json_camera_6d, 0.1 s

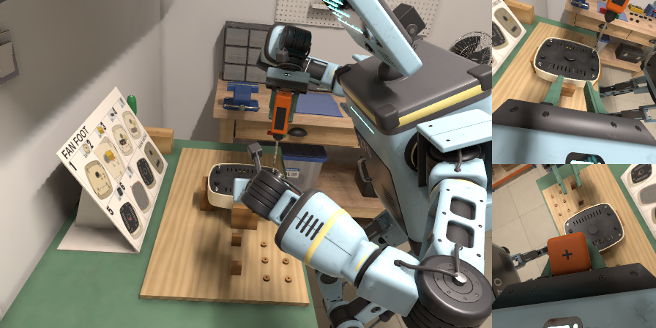R 94 -128 976, -18 98 -4, -98 -18 13, 42. L 24 58 857, -5 1 100, 100 7 5, 40. Base. Camera 1450, 9 -86 -50
{"right": {"position": [0.094, -0.128, 0.976], "rotation": [-0.124, -0.059, -0.991, -0.975, -0.178, 0.132], "gripper": 0.042}, "left": {"position": [0.024, 0.058, 0.857], "rotation": [0.067, -0.998, 0.015, 0.996, 0.068, 0.054], "gripper": 0.040}, "base": [0.000, 0.000, 0.000]}

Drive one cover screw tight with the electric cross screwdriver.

{"right": {"position": [0.094, -0.128, 0.976], "rotation": [-0.124, -0.058, -0.991, -0.975, -0.178, 0.132], "gripper": 0.032}, "left": {"position": [0.024, 0.057, 0.857], "rotation": [0.067, -0.998, 0.014, 0.996, 0.067, 0.055], "gripper": 0.040}, "base": [0.000, 0.000, 0.000]}
